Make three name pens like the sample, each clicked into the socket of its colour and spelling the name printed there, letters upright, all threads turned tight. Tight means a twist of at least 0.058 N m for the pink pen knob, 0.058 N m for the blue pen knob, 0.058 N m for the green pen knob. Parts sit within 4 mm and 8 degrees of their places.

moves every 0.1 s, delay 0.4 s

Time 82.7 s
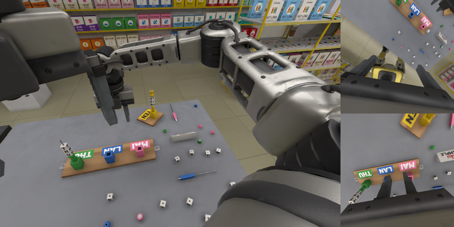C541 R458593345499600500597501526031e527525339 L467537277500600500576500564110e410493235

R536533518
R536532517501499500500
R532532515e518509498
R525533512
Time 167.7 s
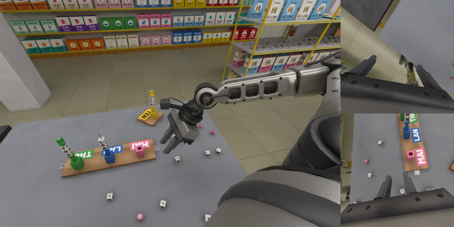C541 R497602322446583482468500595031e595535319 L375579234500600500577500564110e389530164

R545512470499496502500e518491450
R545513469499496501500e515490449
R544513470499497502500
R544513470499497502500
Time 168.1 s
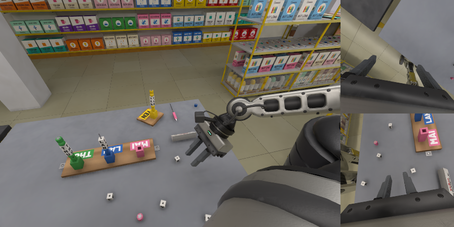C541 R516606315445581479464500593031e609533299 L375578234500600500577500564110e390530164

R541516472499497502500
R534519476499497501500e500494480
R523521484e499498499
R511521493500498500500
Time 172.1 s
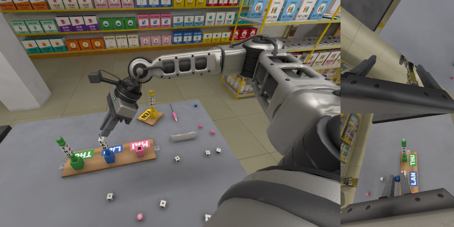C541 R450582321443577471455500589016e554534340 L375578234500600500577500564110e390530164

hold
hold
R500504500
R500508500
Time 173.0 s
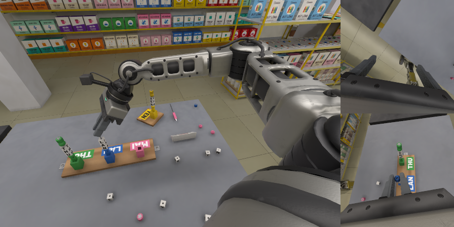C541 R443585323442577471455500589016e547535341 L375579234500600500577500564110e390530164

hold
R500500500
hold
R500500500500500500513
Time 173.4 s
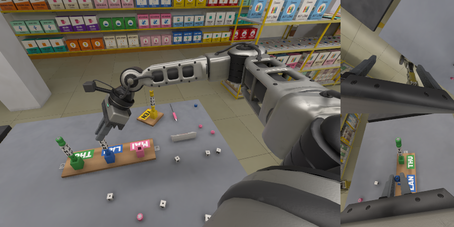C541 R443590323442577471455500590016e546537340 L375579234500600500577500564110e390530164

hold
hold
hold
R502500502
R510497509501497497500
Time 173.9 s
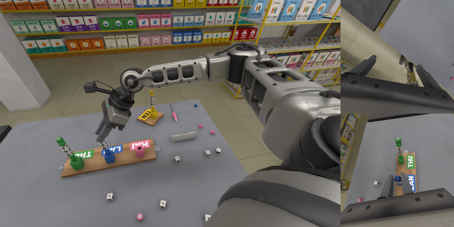C541 R443590323442577471455500590029e546538341 L375579234500600500577500564110e390530164

R521495518503494494500
R532501528505490491500
R540510535507487489500
R543514538508486489500e510495499
R543515538508487489500
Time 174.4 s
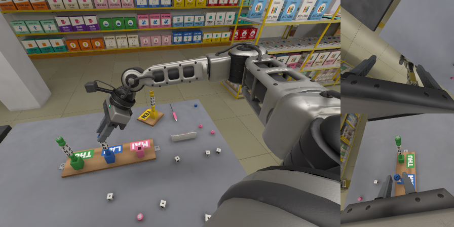C541 R445590325444578471454500589029e547537340 L375579234500600500577500564110e390530164

R543515539509487489500
R544515539509486489500
R544515540510486490500
R543515540511486491500
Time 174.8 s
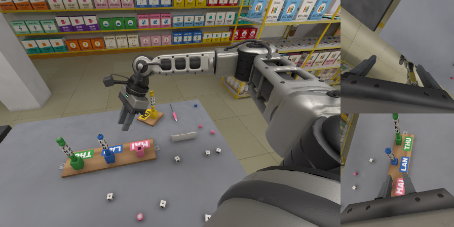C541 R460592339461587471439500580029e552535340 L375578234500600500577500564110e389530164

R542515540511486491500
R542515540511486491500e505498499
R542515541512487492500e508497498
R542514541513487493500
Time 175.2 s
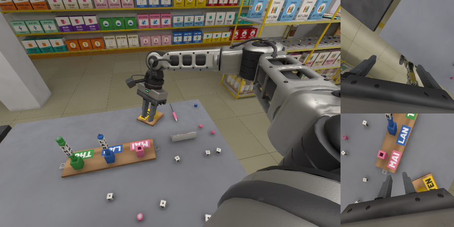C541 R479598356480595477425500566029e555535340 L375578234500600500577500564110e390530164

R542513541513486494500
R541513541512486494500
R540514541513486495500
R540514541514487496500
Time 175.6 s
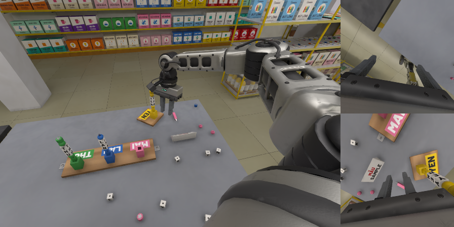C541 R497605374495599491413500549029e558535339 L375578234500600500577500564110e390530164

R541513541514487496500
R539513541513487497500
R534517536512488498500
R527520529510490499500
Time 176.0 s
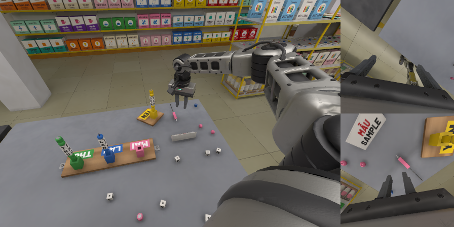C541 R514610392503599510405500530029e562536338 L375578234500600500577500564110e390530164

R515521516506494499500
R504519506
R499512500
hold
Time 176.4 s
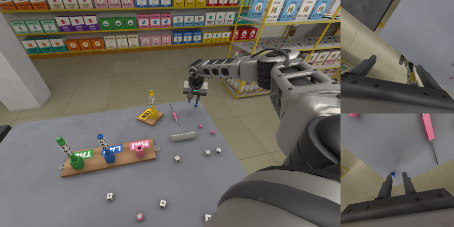C541 R530617409503596529401500512029e566540336 L375578234500600500577500564110e389530164

hold
R500500500
hold
hold
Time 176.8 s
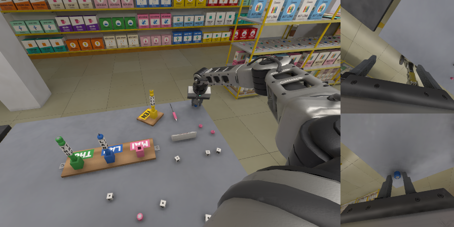C541 R534624413502594534400500506029e565544337 L375578234500600500577500564110e390530164

R500500499
hold
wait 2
R500500500500500500471
hold
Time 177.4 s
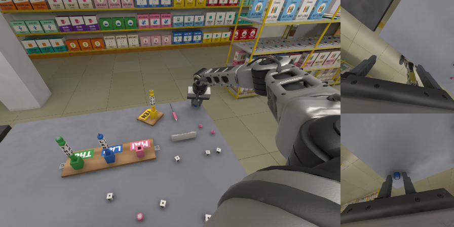C541 R534625413502594534400500506029e565544337 L375578234500600500577500564110e389530164

hold
hold
R496494497500499500500
R490483491500496500500e509486498
R480476481500491500500
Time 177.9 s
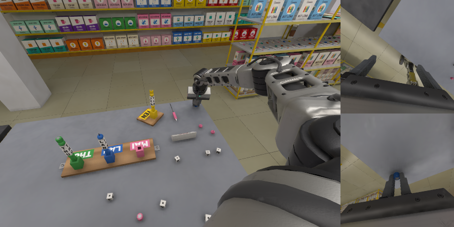C541 R534625413502594534400500506015e565544337 L375578234500600500577500564110e390530164

R469475471500487500500
R462479465500484500500
R459481464500482501500
R459483463499482501500
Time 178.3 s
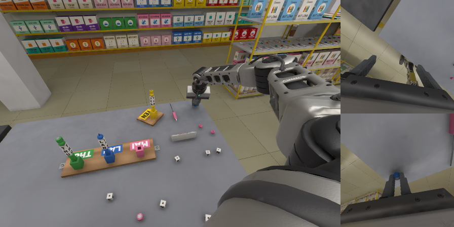C541 R532622411502594534400500504015e567541336 L375578234500600500577500564110e389530164

R459483462499483500500
R458483462500483500500
R458483462500482500500
R459483463500482500500
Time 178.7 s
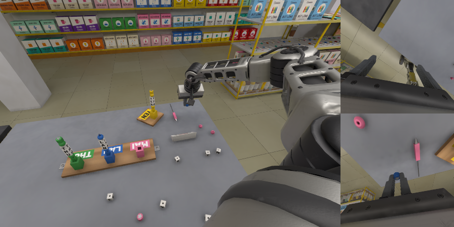C541 R518612397493594534402500481015e573537334 L375579234500600500577500564110e389530164

R460483462499482500500e486492506 Le500500501
R459483462499482500500
R459483462500483500500
R459483462500483500500
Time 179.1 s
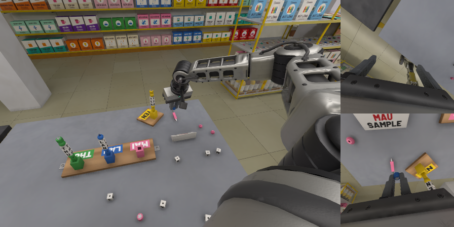C541 R502606383486594532408500460015e572535335 L375579234500600500577500564110e389530164

R460483462499483500500
R460483462499482500500
R460483461500482500500e469491506
R459483461500482500500e465487504
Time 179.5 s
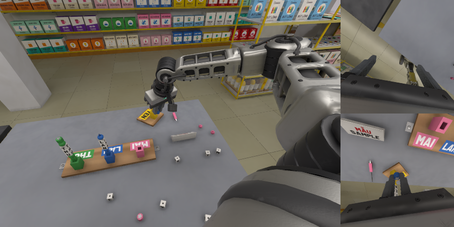C541 R483597364478594526424500435015e565532337 L375579235500600500577500564110e389531164

R460483462500483500500e464489503 Le501500500
R461483462500483500500e464493501
R461483462500483501500e463492499
R467491469500486501500
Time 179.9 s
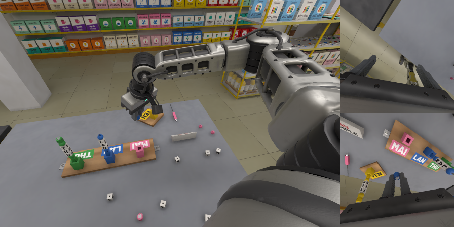C541 R466590347472594519444500417015e553530340 L375579234500600500577500564110e389531164

R478500479499490500500
R489506489499495500500
R496504496500498501500
hold
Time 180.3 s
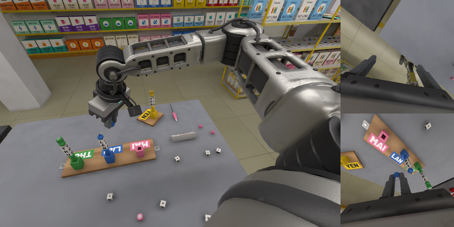C541 R451584332469594513464500407015e537525340 L375578234500600500577500564110e389530164

hold
hold
R500503501
R500506501
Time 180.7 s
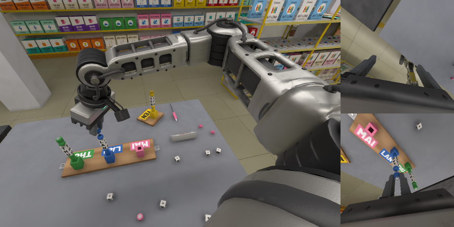C541 R443583324467594508476500403015e530525339 L375578234500600500577500564110e390530164

R500507501
R500506500
hold
R500501500
hold
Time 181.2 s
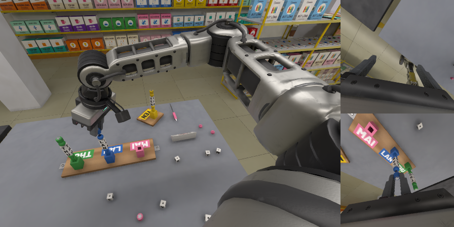C541 R443584324466594508476500403015e531526339 L375578234500600500577500564110e390530164

hold
R500501500500500500511
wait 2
R500500500
R501500500499500498500
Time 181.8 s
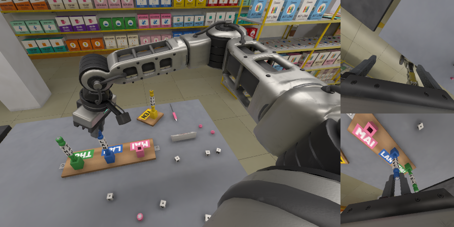C541 R443586324466594508476500403015e530527339 L375578234500600500577500564110e390530164

R501499500498500494500
R501499500498500490500
R501500500497500487500
R502502499496500485500
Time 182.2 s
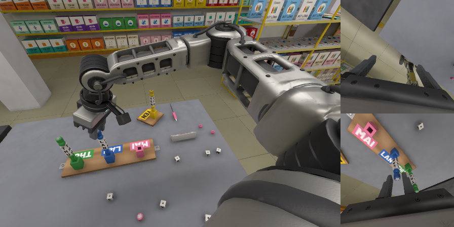C541 R443586324466594508476500403026e530527339 L375578234500600500577500564110e390530164

R502502499496500485500
R502501499497500487500
R501500499498500491500
R501500500498500495500
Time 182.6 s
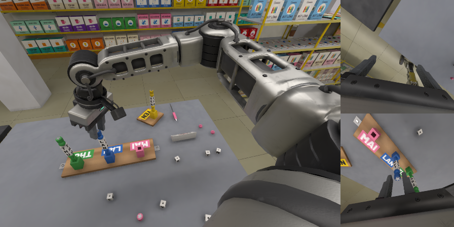C541 R444586324479598505476500403026e525525338 L375578234500600500577500564110e390530164

R501500500499500498500
hold
hold
hold
